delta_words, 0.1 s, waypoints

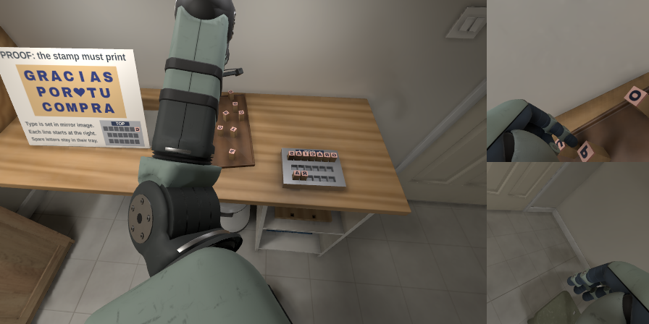R 472 377 -178, 0 100 0, 98 0 20, 81, tips 13 -10 103, 18 89 104, 3 90 105, -11 90 102. L -119 515 682, 0 100 0, 45 0 -89, 11, tips 12 -23 104, 13 -57 106, 6 -36 63, -8 -34 55. Base. Head 58 54. Camera 580, 0 81 58, 100 0 0

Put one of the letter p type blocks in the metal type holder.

R right 0 ccw 1 L left 1 down 1 away 3 open 2t501502500i500498500m500500500r500500500 B500500499 E499500
